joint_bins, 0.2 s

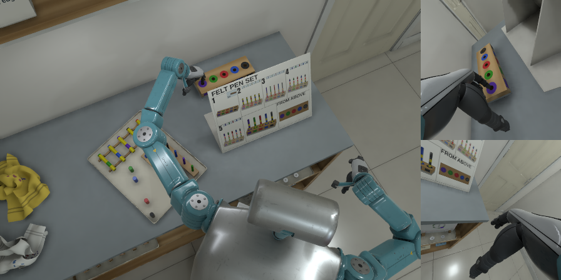R joints 68 43 -39 140 49 -114 64, 463 -193 137, 0 1 -100, 100 0 0, 96, tips 15 -12 123, 21 106 124, 4 106 125. L joints 86 61 -60 61 89 -72 -28, 613 489 75, -13 6 -99, -90 40 14, 59, tips 15 3 125, 15 -97 125, 6 -44 74. Torso joints 178. Base. Camera -74 121 1384, 35 15 -93, 40 -92 0

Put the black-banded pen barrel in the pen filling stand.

128 128 128 128 128 128 128 255 128 128 128 128 128 128 128 128 128 128 127 128 127 128 128 127 156 128 128 128 128 128 128 128 128 128 128 128 128 128
